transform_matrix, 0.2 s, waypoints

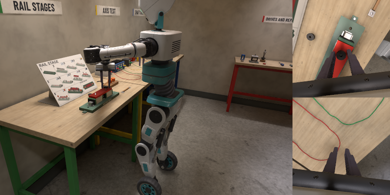R 405 -415 122, 0 0 -100, -77 -64 0, 22. L 351 228 95, 0 0 -100, -78 -62 0, 37. Base. Camera -499 1332 588, 40 -83 -38, -89 -45 5
right matrix: 0.636 -0.772 -0.002 0.405 -0.772 -0.636 0.000 -0.415 -0.002 0.001 -1.000 0.122; gripper: 0.022
left matrix: 0.625 -0.781 0.002 0.351 -0.781 -0.625 0.001 0.228 0.000 -0.002 -1.000 0.095; gripper: 0.037
base: 0.000 0.000 0.000

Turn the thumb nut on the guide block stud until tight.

right matrix: 0.635 -0.773 0.002 0.405 -0.773 -0.635 0.003 -0.414 -0.001 -0.003 -1.000 0.122
left matrix: 0.870 -0.493 0.001 0.351 -0.493 -0.870 0.002 0.229 0.000 -0.002 -1.000 0.095
